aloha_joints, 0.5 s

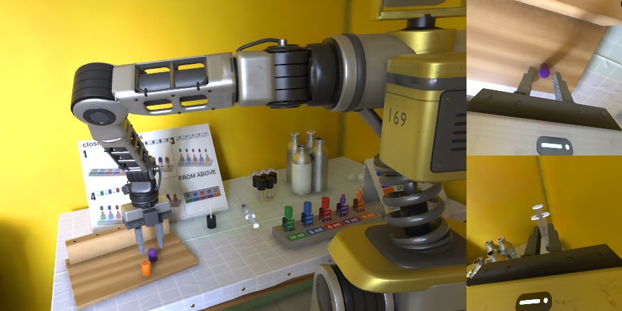R joints 10 55 -31 117 -35 -40 87, 539 -291 1045, 100 0 -2, 0 -100 0, 15. L joints 83 89 -128 95 -95 45 -148, 273 509 802, 0 0 -100, 40 -92 0, 37. Torso joints 474. Base. Camera -532 367 1293, 94 -9 -31, -11 -99 -4
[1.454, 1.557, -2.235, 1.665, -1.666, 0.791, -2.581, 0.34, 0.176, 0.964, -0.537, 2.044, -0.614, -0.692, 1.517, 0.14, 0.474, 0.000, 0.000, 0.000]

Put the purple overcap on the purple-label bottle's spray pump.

[1.398, 1.492, -2.264, 1.609, -1.636, 0.703, -2.569, 0.27, 0.175, 0.964, -0.537, 2.044, -0.615, -0.692, 1.518, 0.00, 0.474, 0.000, 0.000, 0.000]
